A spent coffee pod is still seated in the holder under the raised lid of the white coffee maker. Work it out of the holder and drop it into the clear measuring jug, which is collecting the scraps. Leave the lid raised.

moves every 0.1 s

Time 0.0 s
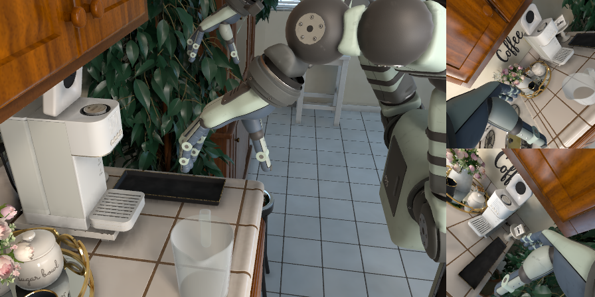C530 R494569479501600501402500518080t513490603i518589604m503590605r489590602e578550485 L501568369500600500599500483081t513510603i518411604m503411605r489410602e580542388

R502500501 L502499501
Lm500501500
Li498500500m500516499r500509501
Li496500500m500537488r500536496
Li496500500m501547468r502553473
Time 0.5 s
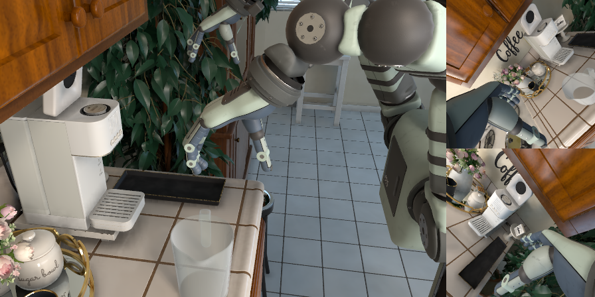C530 R494570479501600501402501518080t513490603i518589604m503590605r489590602e578550484 L501568369500600500599500483073t513510603i515411604m503439599r489435601e580542388

Li497500500m502535463r502543457
Lm501515474r502520463
hold
Lm500501495r500501494
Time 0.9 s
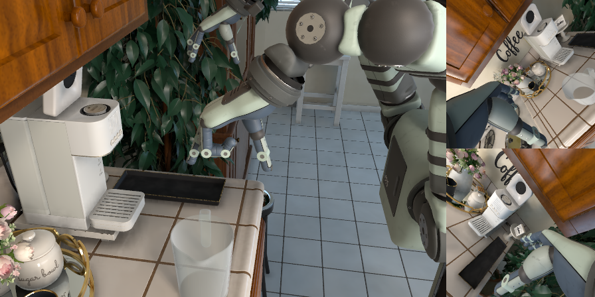C530 R494570479501600501402501517080t513490603i518589604m503590605r489590602e578550484 L501568369500600500599500483061t513511603i513411604m505463566r491467560e580542388

Lm500500496r500499496
R502497501e499498500 L501497501r500499496
R502490501e499492500 L501490501e498492500
R502482501e498484499 L502482501e499484500
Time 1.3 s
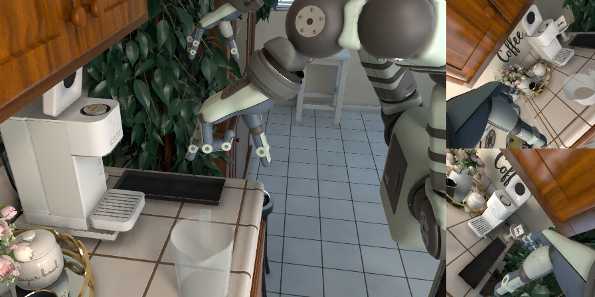C530 R494568478501600500402501517080t513490603i518589604m503590605r489590602e578549484 L501567369500600500599500483061t513511603i513411604m505463563r491466556e580540388

R502476501e497481497 L502476501e499479498
R502472502e496481493 L502471501e499478495
R501474501e497481495 L502473501e499479496
R501478501e498480498 L501477501e499479499
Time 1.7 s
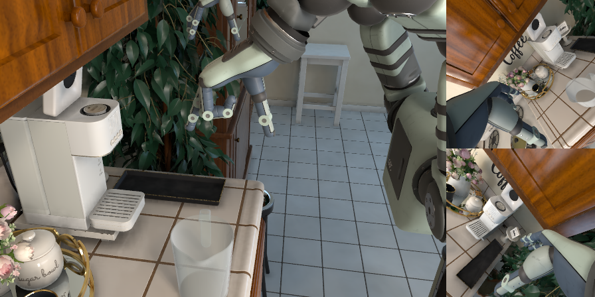C530 R494556478501600501402501517080t513490603i518589604m503590605r489590602e577540482 L501555368500600500599500483061t513511603i513411604m505463563r491466555e580531386

R501479502e499479501 L501479501e498479501
R502481502e500478504 L502481502e498479503
R502487501e500480507 L502487502e498481507
R502495501
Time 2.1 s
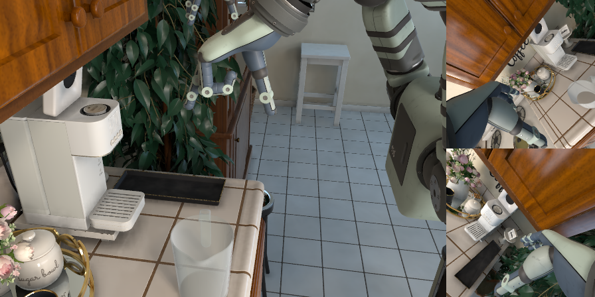C530 R494549478501600501402500517080t513490603i518589604m503590605r489590602e578531484 L501548369500600500599500483061t513511603i513411604m505463563r491466555e580522388

hold
hold
hold
hold
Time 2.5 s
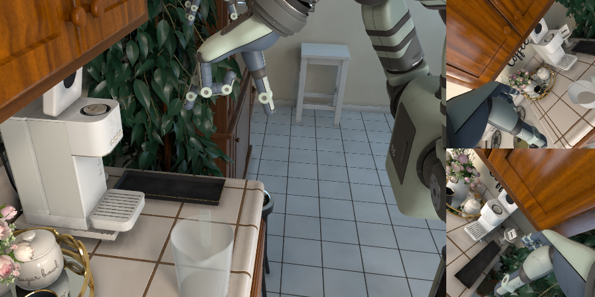C530 R494550479501600501402501518080t513490603i518589604m503590605r489590602e577530484 L501549369500600500599500483061t513511603i513411604m505463563r491466555e580522388

R503499501 L493502506498503502500t500497501i500502501
L482506513495506504500t500494501i500505501
L470511522492509506500t500492500i500509499
L464514529491512507500t500491495i500510494
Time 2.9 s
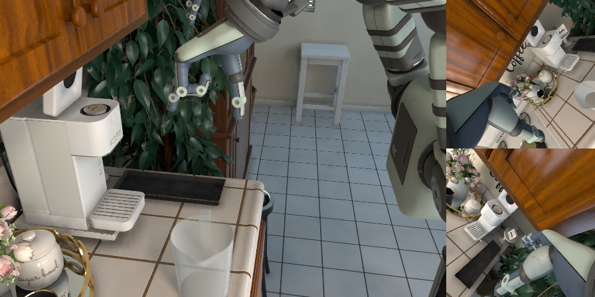C530 R494549478501600501402500518080t513490603i518589604m503590605r489590602e578530485 L491552374493599492596504473049t513503604i513420605m505463563r491466555e575523393

L463515533490513507500t500489490i500510489
L466515535490513508500t500488492i500507495
L469516537490513508500t500481497i501517497m501500498r500500499
L473516539490513508500t500500498i500500498m501500500r501500500
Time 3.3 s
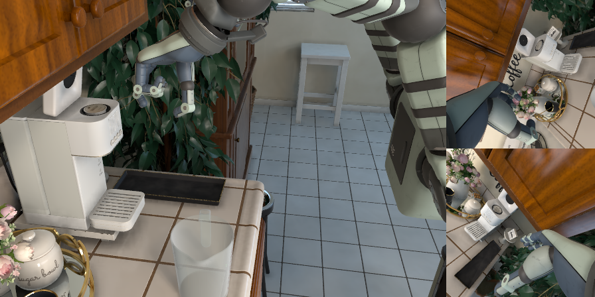C530 R494550479501600501402501518080t513490603i518589604m503590605r489590602e578530485 L476559389480596480588509454024t513486597i513436598m505463562r491466555e567527403

L475516541491513508500t500500499i500500499
L480513535493510506500t501489496i501510497m500500498r500500499
L490507520496506504500t500504497i500497497m499500500r500500501
Lt500497500i500504498m500500499r499500500
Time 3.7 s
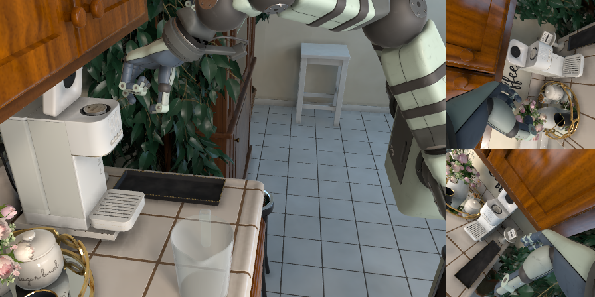C530 R494550479501600500402501518080t513490603i518589604m503590605r489590602e578530485 L468563401471592475581510443024t513486594i513436594m505463561r492466555e564532412

Lt500504497i500496497m500500501r500500501
Lt499504497i499496497
Lt499507499i499493500
hold
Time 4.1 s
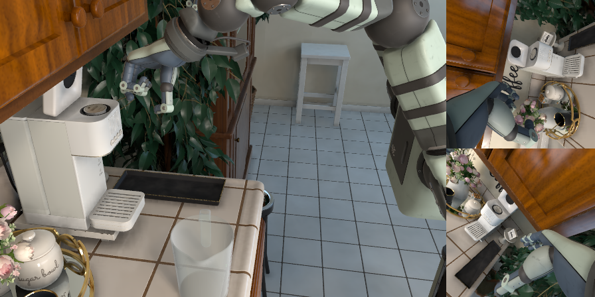C530 R494549479501600501402501518080t513490603i518589604m503590605r489590602e578530485 L469563400470592475581511443031t512491592i513431593m505463562r492466556e564532412

L501499501t500503501i500497501
L502499501
hold
hold
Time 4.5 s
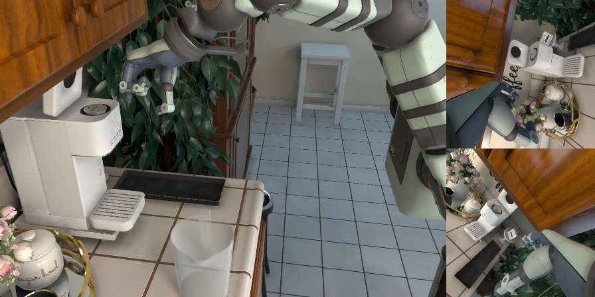C530 R494550479501600500402501518080t513490603i518589604m503590605r489590602e578530485 L469563400470592475581511443034t512492593i513429593m505463562r492466556e564532412

hold
hold
hold
Le505494491
L501499500e511489484
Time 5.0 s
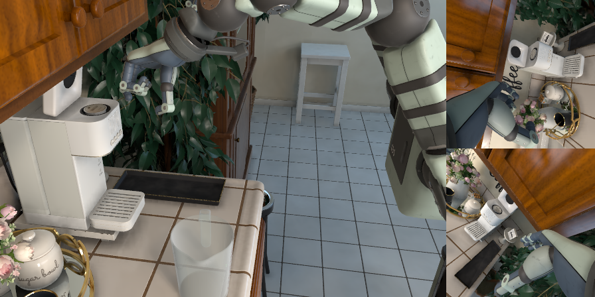C530 R494550479501600500402501518080t513490603i518589604m503590605r489590602e578530485 L469563400470592475581511443034t512492593i513429593m505463562r492466556e565531411

Le512488481
Le511490481
Le510492480
Le508493479
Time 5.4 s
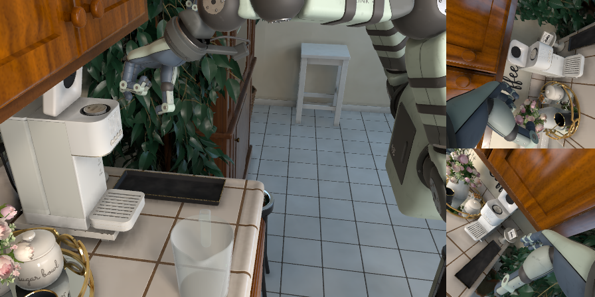C530 R494549479501600500402501518080t513490603i518589604m503590605r489590602e578530484 L469563400470592475581511443034t512492593i513429593m505463562r492466556e571526403

Le506494478
Le505495477
L502499500499499500500e503497477
Le501498477
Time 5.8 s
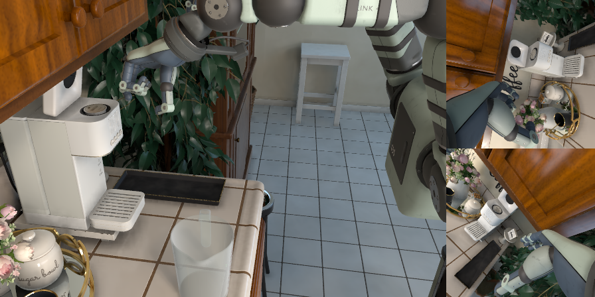C530 R494550479501600500402501518080t513490603i518589604m503590605r489590602e578530484 L469563400471592475581511443034t512492593i513429593m505463562r492466556e574524393

Le498500477
L501499500e496501477
Le494503478
Le492504478
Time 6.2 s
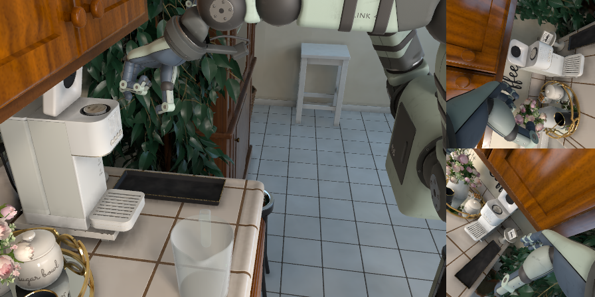C530 R494549479501600501402501518080t513490603i518589604m503590605r489590602e578530484 L469563400471592475581510443034t512492593i513429593m505463562r492466556e573524383

Le491506479
Le489507480
Le487509481
Le486510483
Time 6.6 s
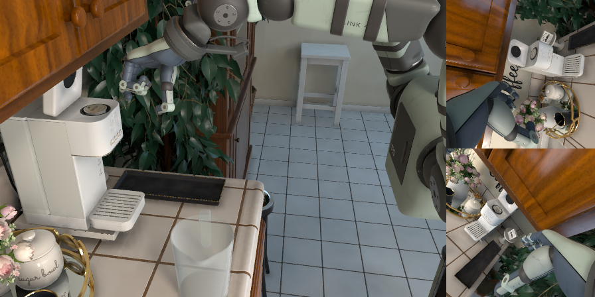C530 R494549479501600501402501518080t513490603i518589604m503590605r489590602e578530484 L469563400470592475581510443034t512492593i513429593m505463562r492466556e569526374

L500501503499500501500e485510488
L496504511497503502500e486507499
L491508522495506503500
L487512535493509505500
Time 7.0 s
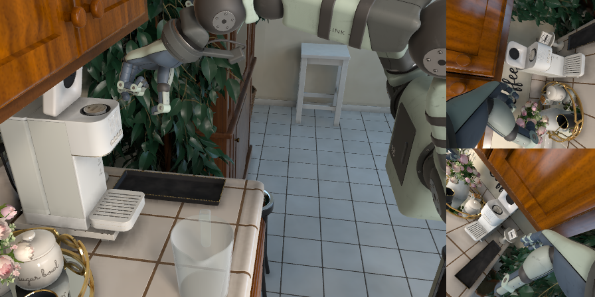C530 R494549478501600501402501517080t513490603i518589604m503590605r489590602e578530484 L466565404467590473579510439034t512492593i513429593m505463562r492466556e564529373

L484514543491511507500
L483515546491513507500
L483515546491513507500
L483514544491512508500
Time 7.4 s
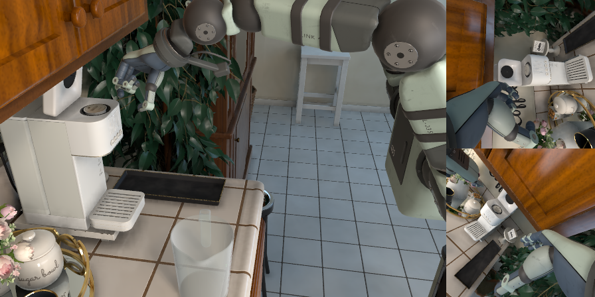C530 R494549479501600500402501518080t513490603i518589604m503590605r489590602e578530484 L458571422454583468566508425034t512492593i513429593m505463562r492466556e557531384

L481514542491512508500
L479514541491512507500
L477513538491512507500
L476512534491511507500
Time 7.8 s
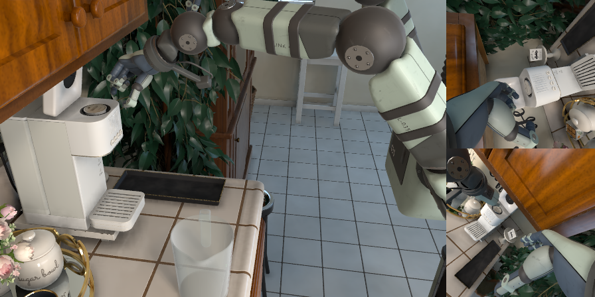C530 R494549479501600501402501518080t513490603i518589604m503590605r489590602e578530484 L448576439440573467551503414034t512492593i513429593m505463562r492466556e549538397

L476511528493509506500
L478509521496506504500
L480508516
L483508511
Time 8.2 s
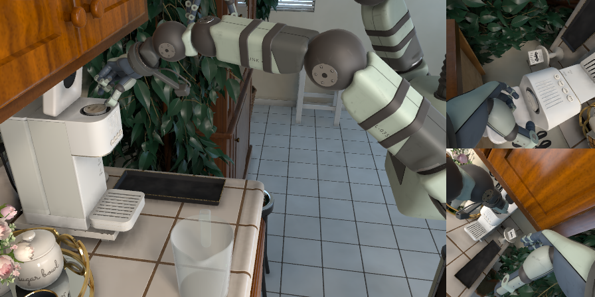C530 R494549479501600500402501518080t513490603i518589604m503590605r489590602e578530484 L438581450433567468543500410034t512492593i513429593m505463562r492466556e542549408

L486508508
L490506504
L495504502
hold
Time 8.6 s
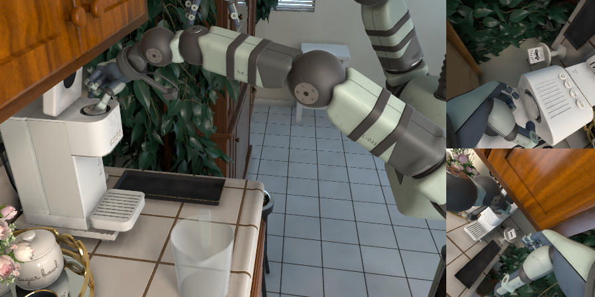C530 R494549479501600500402501518080t513490603i518589604m503590605r489590602e578530484 L432584452433567468543500410034t512492593i513429593m505463562r492466556e538557413

hold
hold
hold
hold
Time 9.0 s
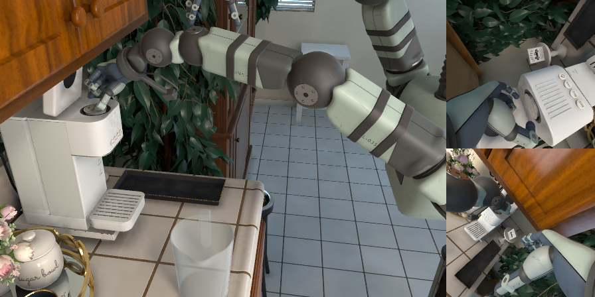C530 R494549479501600500402501518080t513490603i518589604m503590605r489590602e578530484 L433583452433567468543500410034t512492593i513429593m505463562r492466556e538557413

L502500498
hold
L503499498
hold
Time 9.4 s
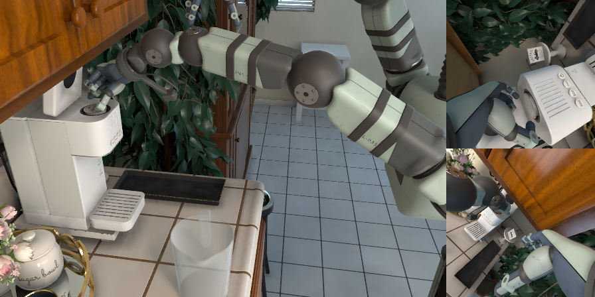C530 R494549479501600500402501518080t513490603i518589604m503590605r489590602e578530484 L433584452433567468543500410034t512492593i513429593m505463562r492466556e538557412

hold
L501500499
L499503499500501500500
L498505499
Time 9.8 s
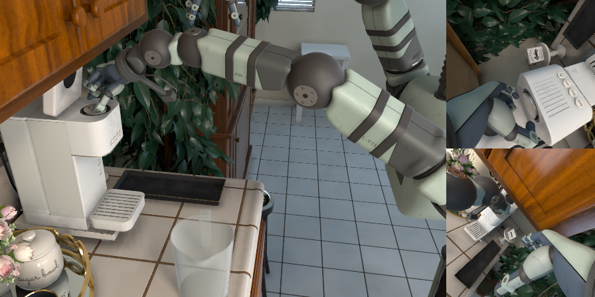C530 R494549479501600500402501518080t513490603i518589604m503590605r489590602e578530484 L432584452433567468542500409034t512492593i513429593m505463562r492466556e537557412

L499506499
L501506500
L503506500
L503505499
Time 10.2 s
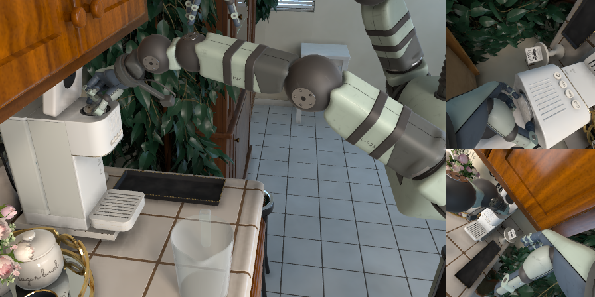C530 R494549479501600500402501518080t513490603i518589604m503590605r489590602e578530484 L431586452432567468542500409034t511492592i513429593m505463562r492466556e537558412

L502505499
L502504499t502497498i500503498
Lt503494498i501506498
Lt503491499i501510499
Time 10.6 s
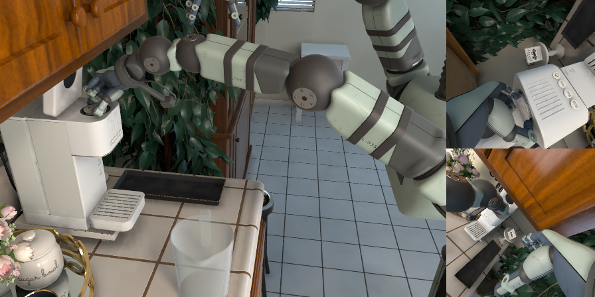C530 R494549479501600500402501518080t513490603i518589604m503590605r489590602e578530484 L431587451432567468543500410030t511490591i513430592m505463562r492466556e537558412

Lt503491500i502511500
Lt501499500i500501500
L502504500t501497499i500500499m500500499r500500499
Li500503498m500500498r500500498
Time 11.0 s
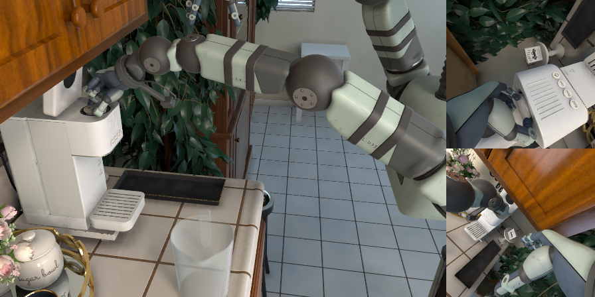C530 R494549479501600500402501518080t513490603i518589604m503590605r489590602e578530484 L431587451432567469543501410025t512486590i513434591m505463562r492466555e537558412

Lt502495499
Lr500499498
hold
hold
L502500501
